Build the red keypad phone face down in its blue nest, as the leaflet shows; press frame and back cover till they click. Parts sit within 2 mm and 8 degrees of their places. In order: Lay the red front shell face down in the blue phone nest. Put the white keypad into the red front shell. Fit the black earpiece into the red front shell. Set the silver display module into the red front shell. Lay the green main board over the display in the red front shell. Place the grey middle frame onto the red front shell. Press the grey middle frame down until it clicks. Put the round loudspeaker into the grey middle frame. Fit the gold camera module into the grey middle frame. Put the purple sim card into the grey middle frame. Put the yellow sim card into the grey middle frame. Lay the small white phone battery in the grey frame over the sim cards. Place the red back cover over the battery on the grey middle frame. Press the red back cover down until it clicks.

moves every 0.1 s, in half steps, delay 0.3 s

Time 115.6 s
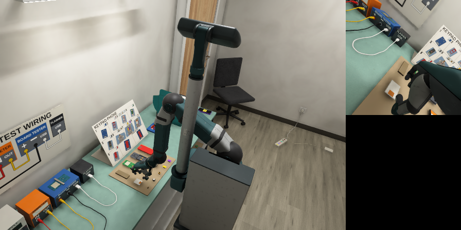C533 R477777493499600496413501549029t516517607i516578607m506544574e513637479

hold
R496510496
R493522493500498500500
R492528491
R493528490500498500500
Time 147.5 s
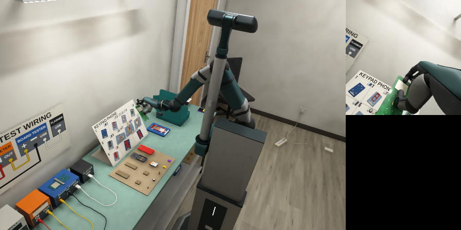C533 R469700564435575511437438546013t518527607i518565608m506544564e569607526

B574499495
B575500496
B575500497
B573499495
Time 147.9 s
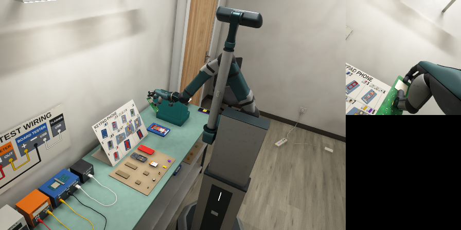C533 R484700594435575512437438547013t518527607i518565608m506544564e583607553

B571499494
B569500497
B566500498
B561500496
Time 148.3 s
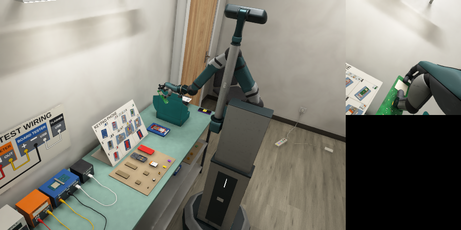C533 R500700623435575513438438548013t518527607i518565608m506544564e599607581

Rt499503497i500496499m500501500 B556500495
B552500496
B546500496
B539500497
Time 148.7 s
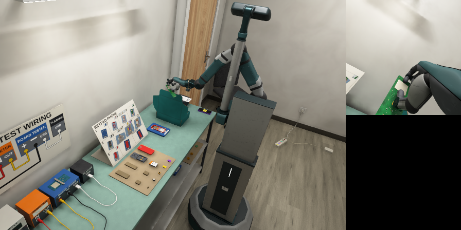C533 R514700647435575514438438549013t518527607i518565608m506544564e612607605

B532500498
B525500499
B518500499
B510500499
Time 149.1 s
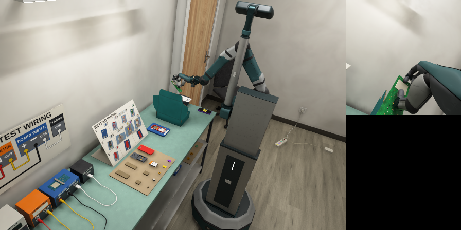C533 R524700665435575514439438549013t517527606i517566609m506545564e623607623

B504500503
B500500516
B499500535
R499500499 B499500551
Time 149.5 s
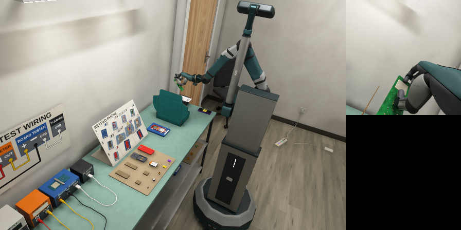C533 R528700671435575515439438549013t517527606i517566609m506545564e627607630

R499500496 B500500557
B500500553
B500500540
B500500521
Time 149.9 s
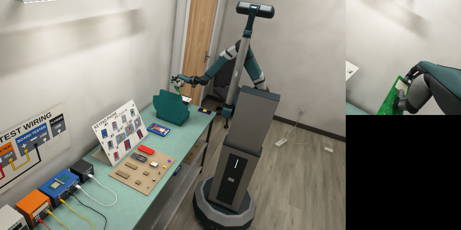C533 R520700655434575508434438542013t517527606i517566609m506545564e624607627

R500500503t500502499
R501500504
hold
hold
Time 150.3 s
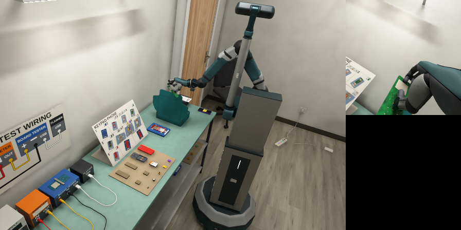C533 R515700641434575501430438536013t517527606i517566609m506545564e621607622

hold
R496500499499500496500
R487498496496500490500
R477496491490498481500
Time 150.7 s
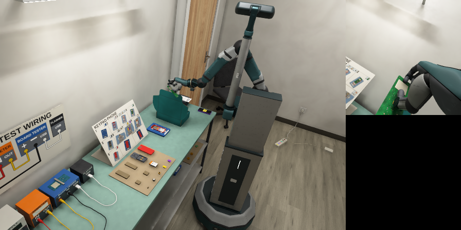C533 R515700641434575501430438536013t517527606i517566609m506545564e621607622

R469496488488498476500
R462498487486500469500
R458498485485500467500
R455496482486500466500
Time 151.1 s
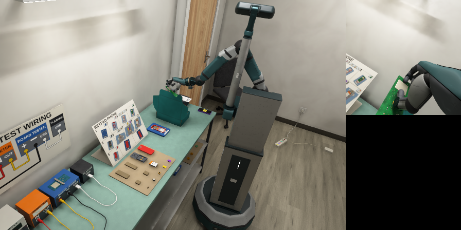C533 R512700640441581497425447538013t517527606i517566609m506545564e621606621

R455494482486500466500
R456496484486502463500
R456500484486502463500
R458520485489502466500
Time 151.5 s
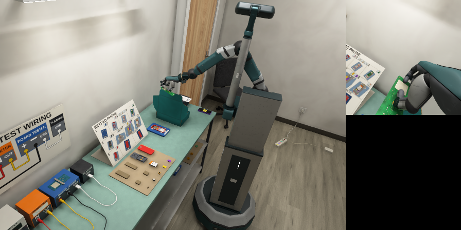C533 R503700636462592488415470542013t517527606i517566609m506545564e619608620

R462544487490502470500
R476574490493502482500
R490596496497500491500
R499608499
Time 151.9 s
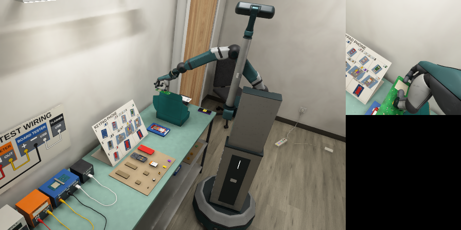C533 R495702633486597480411496545013t517527606i517566609m506545564e611615620

R501610501
R503612500
R501612501
R500610500
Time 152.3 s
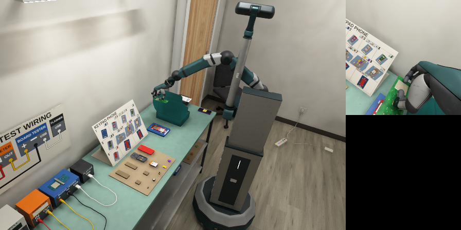C533 R493722632493597478411504545013t518527606i517566609m506545564e601626621

R500610500
R503610500
R501608501
R501606501
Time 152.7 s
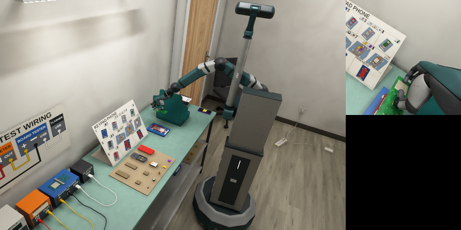C533 R493746632493597478411503545013t518527606i517566609m506545564e593638622

R501602501
R501584501
R501564501
R500540500
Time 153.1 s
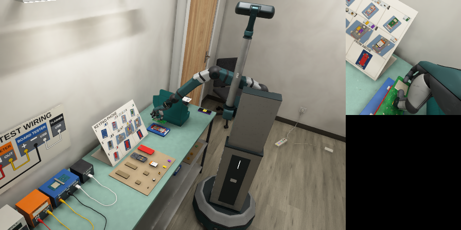C533 R493769632493597478411504545013t518527606i517566609m506545564e587654623

R500522500
R500508500
hold
Rt499501499i501495497
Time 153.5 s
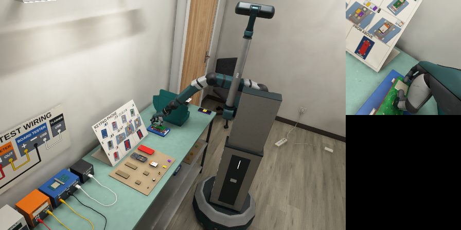C533 R493781632492597478411503545013t518527606i517566609m506545564e585665624

hold
R501500501
R500504503500500503500
R499508504501500504500
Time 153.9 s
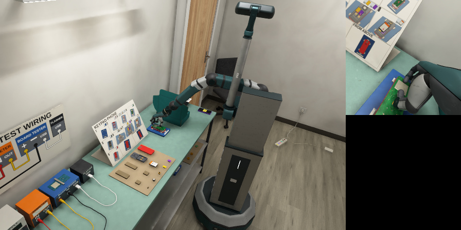C533 R493782632492597478411503545013t517527607i517566608m506545564e585667624

R500510503501500504500
R499510501501500504500
R500510500
R500506500
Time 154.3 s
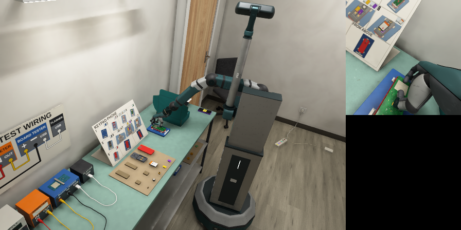C533 R493783632490597478411501545013t517527607i517565608m506545564e585667624

R500504500
hold
hold
hold
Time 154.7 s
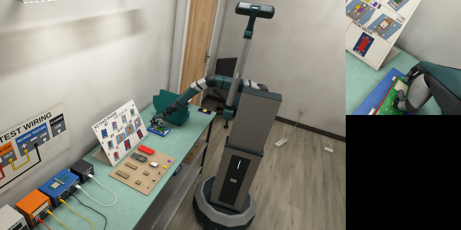C533 R493784633489597479411500545013t517527607i517565608m506545564e585669624

hold
hold
hold
R499498501
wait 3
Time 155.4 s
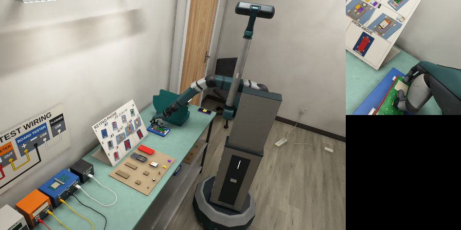C533 R493785633489597479411500545013t517527607i517565608m506545564e585669624

R500500500
R499500501
hold
hold
hold
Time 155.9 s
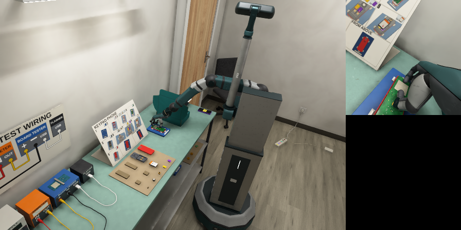C533 R492785633489597479411500545013t517527607i517565608m506545564e585670624

Ri500498499
Rt501500500i500499500
Rt500498500i500502500
Rt500496501i500503500
Rt499497500i499504500
Rt500499500m500499505
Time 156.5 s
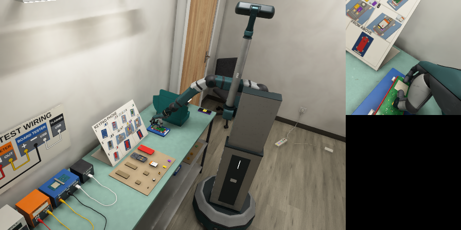C533 R492785633489597479411500545013t517527607i517566608m506545564e585670624

R500496500i500501500m500499507
R500488500m500499507
R501480501m500500505
R506476506m500500503
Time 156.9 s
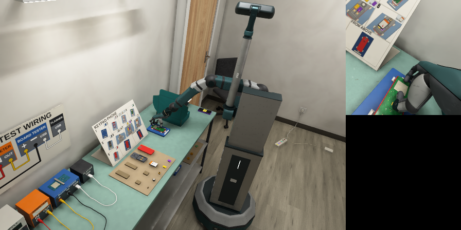C533 R492785633489597479411500545018t517524607i517569608m506544567e585670624

R507474510500502500500m500500502
R506474511
R506480509500502500500
R504486504
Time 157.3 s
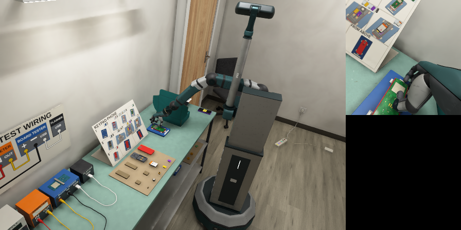C533 R493780634489597479411499546017t517524607i517569608m506543573e585666624

R503494503
hold
R500498500
hold
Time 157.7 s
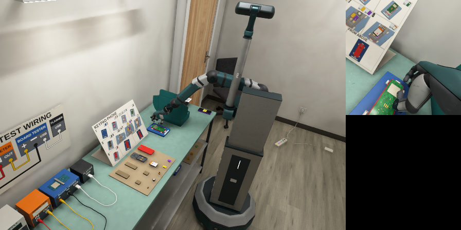C533 R494777635488597479412499547017t517524607i517569608m506543574e586662625

hold
Rt504502501i499503502m500500501
R500500500t525516502i499521508m499499515
Rt544534495i501548505m497528546
Rt545552482i507559494m497581545
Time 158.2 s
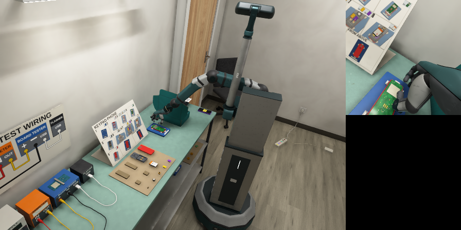C533 R494777635488597479412499547017t517524607i517569608m506543574e586662625

Rt524559469i509552482m499603517
Rt498552467i509529483m501581488
Ri505513490
Rt491514491i501500501m500508493
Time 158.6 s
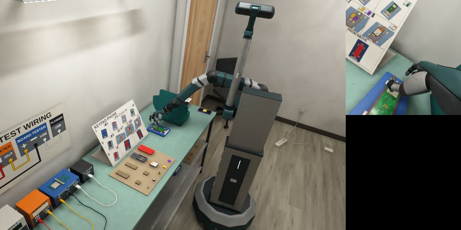C533 R494777635488597479412499547023t559552605i518613615m504567619e586662625

Rt496495504i494478519m499481511
Rt495478513i491445530m499433515
Rt483463513i492419523m501404483
Rt471455504i497428509m502420458
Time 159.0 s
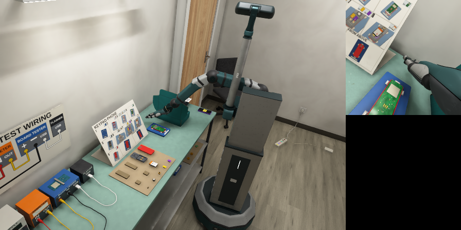C533 R494777635488597479412499547027t559603573i526642599m505647608e586662625

Rt471462495i500455498m502460455
Rt478474494m501491477
Rt489487497m501498493
Rt495497497i500498500m500500495
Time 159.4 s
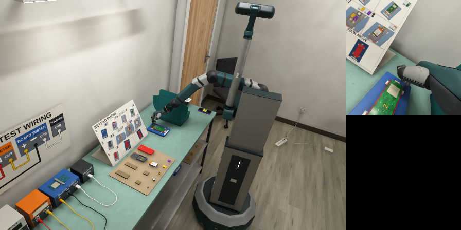C533 R494777635488597479412499547000t543571587i516567629m505553601e586662625

R501500499501498499500t498498499i500498500m500500496
R503502497504494499500i500498499
R504502493507488499500
R507502490510484499500
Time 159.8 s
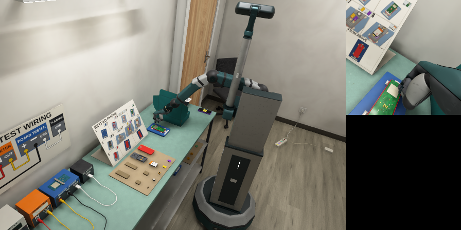C533 R494777635488597479412499547000t522545581i517550625m506544577e586662625

R507502487513482499500i500498500
R507504487513482499500
R509506489513482499500i500499500
R507504490514482497500i500501500
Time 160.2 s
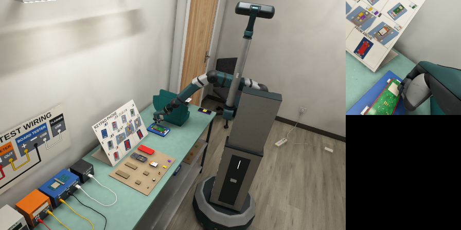C533 R494777634491598483408498540000t521544581i517548624m506544574e586661625

R507504490513482496500
R507504487511482497500
R507504487510484499500
R506504492510488499500i500502501
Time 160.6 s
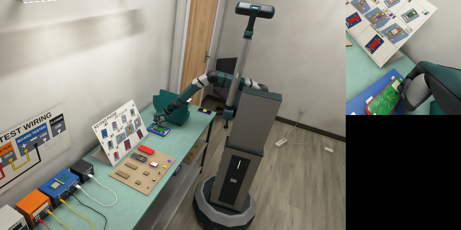C533 R496778633494599492404496527000t521544581i517547624m506544574e586661623

R504508496506492500500
R503512497503496500500
R501512499
R500510500
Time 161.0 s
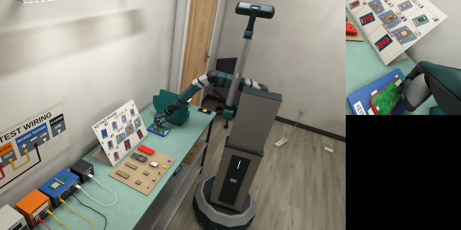C533 R497779631496600499401496516000t521544581i518545624m506544574e586661622

R500506500
Ri499501500
hold
R504506499i499502501
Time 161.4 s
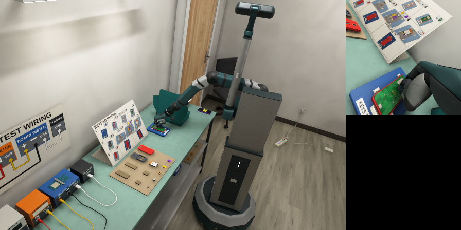C533 R498781631495600501401495514000t521544581i518547624m506544574e585662622

hold
R506506497
R506506497i499502501
Ri500501500
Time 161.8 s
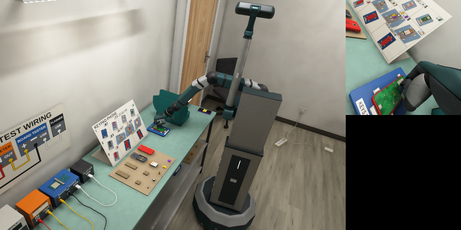C533 R498781630495600501401495514000t521544581i518546624m506544574e585662622

R504508499i500501500
hold
R503502500
hold
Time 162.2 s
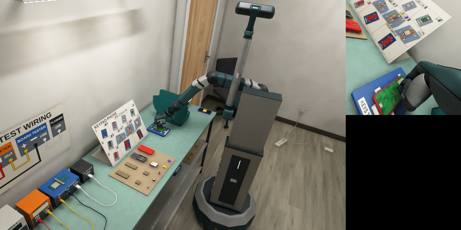C533 R498781630495600500401495514000t521544581i517548625m506544574e585662622

R503498500
R501492501
R501480504
R506470511500502500500i499502501
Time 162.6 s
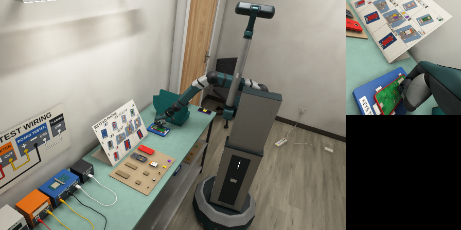C533 R499782630495600500401495514000t521544581i518546624m506544574e585662622

R508470514
R508472514500502500500i500502501
R507480510
R503486506
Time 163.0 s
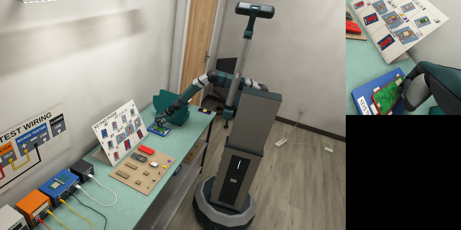C533 R499778631496600501401496514000t521544581i517546624m506544574e586659622

R501494504
hold
hold
hold
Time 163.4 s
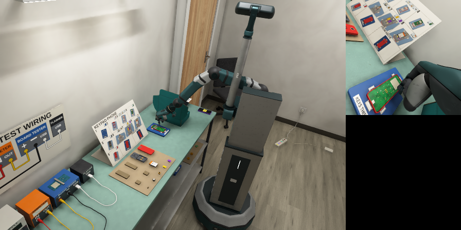C533 R500774633496600501401495515000t521544581i518548625m506544574e587654623

hold
Rt499501507i498509502
Rt498492529i497528505
Rt495468542i497545502
Rt495449535i499545499
Rt496453517i500536495
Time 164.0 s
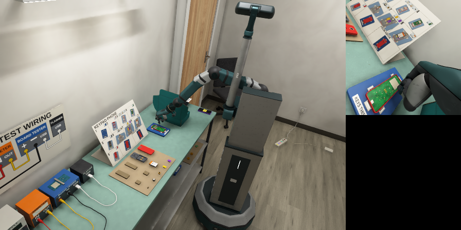C533 R500774633496600501401496515000t521544582i517548625m506544574e587654623

Rt499470502
Rt499487498
Rt500495499
hold
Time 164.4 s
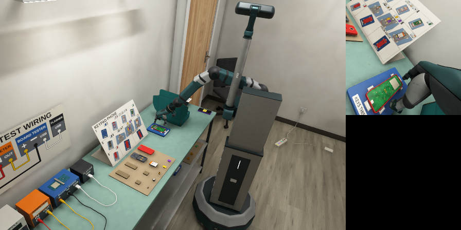C533 R500774633496600501401496515052t516501625i515593627m506544574e587654623

R500496500t500505501i500494500
R500484500t500515501i500488501
R503466500t500515500i500488500
R503438500t500512496i500489492
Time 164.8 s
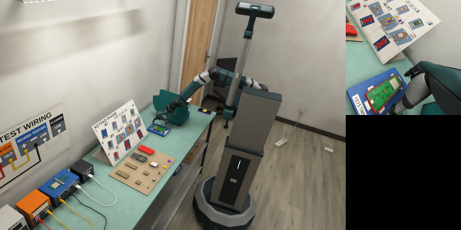C533 R500774633496600501401496515069t515488623i515602625m506544574e587654623

R501416501t500509491i500489486
R500398500t501512483i501489483
R500390500i501491489
R500386500t501511490i502490495
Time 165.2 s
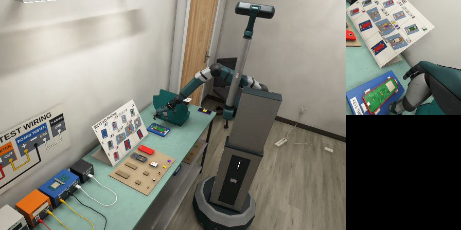C533 R501764633495600501401495515044t515505622i515586622m506544574e589648623

R500386500t500510496i501491499
R500384500t501511499i502488500
R500384500499500499500t501510500i501495500
R500386500i501495500
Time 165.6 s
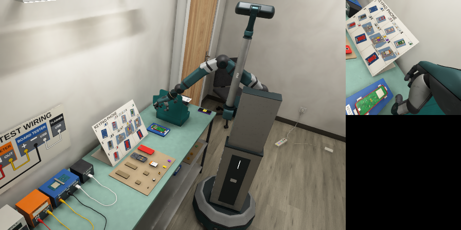C533 R500741633495600501401495516025t517518607i517573608m506544574e596633622

R503386500i500497500
R516390499t499496500i500498499
R533400496t499497499i500495498m500500497
R567432491t500502500i500499500m501500500
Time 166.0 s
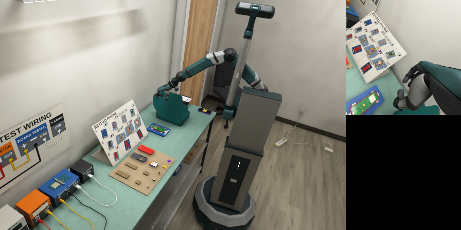C533 R501717633495600501401495516010t518529607i518565608m506544574e605621620

R596468487500500500500m500500501
R612490486m500500502
R609498489500502503500t500500499i500498499m499500500
R589502500501504516500t500501500i500500499
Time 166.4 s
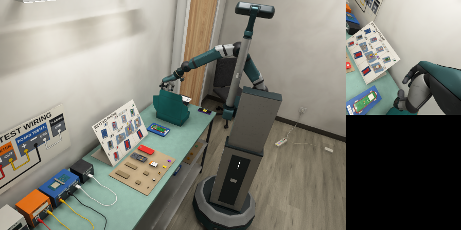C533 R510700632495600501401495516009t517529607i518561607m506543573e617609619

R566502514504506527500t500501500i499500500
R539502523508506534500i500501500m500500501
R521504527508506537500
R512506530508506537500
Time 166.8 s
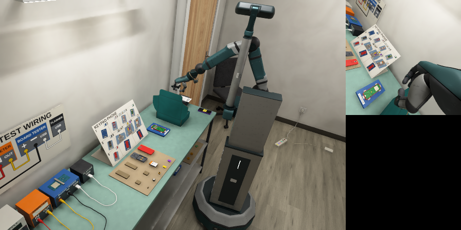C533 R530699631487599502402487518007t517531606i518561607m506543574e634599616

R511504528508506537500
R511502528508506537500
R510504527508506534500
R508504523508504528500
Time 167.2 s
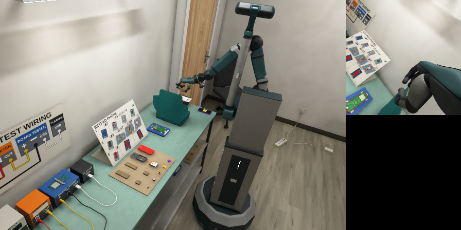C533 R534699637462592509410461520006t517532607i518562607m506543575e639597617

R505504517507504521500
R504502510504502513500
R503502506501502507500
hold
